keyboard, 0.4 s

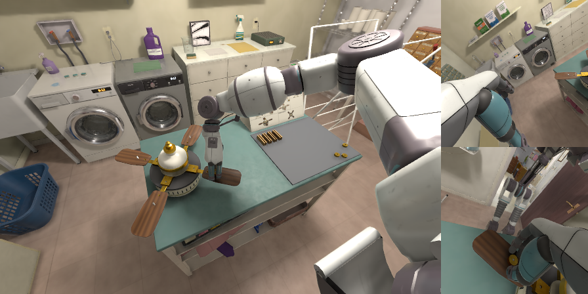R -21 563 410, -3 100 -1, -4 -1 -100, 30, tips 21 33 153, 34 83 155, 9 83 154. L -591 127 59, 0 100 0, 42 0 -91, 119, tips 21 14 152, 30 -130 154, 6 -130 154. Base. Head -25 46. Camera 685, 0 72 69, 100 0 0

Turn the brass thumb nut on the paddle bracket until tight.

R> a1 r1 q38
